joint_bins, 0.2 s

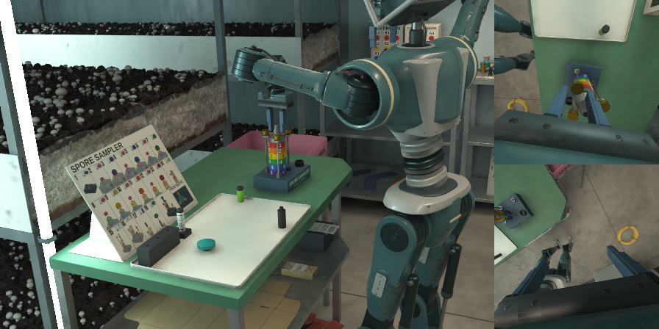R joints -9 127 34 105 -49 99 -148, 354 -325 1315, 0 0 -100, 0 -100 0, 110. L joints 106 26 -109 93 -75 78 163, 479 92 1085, 0 -1 -100, 98 18 0, 35. Torso joints 501. Base. Camera -866 1485 1653, 69 -64 -34, -69 -72 -6

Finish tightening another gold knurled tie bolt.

128 128 128 128 128 128 128 255 128 128 128 129 127 127 131 80 128 128 128 128
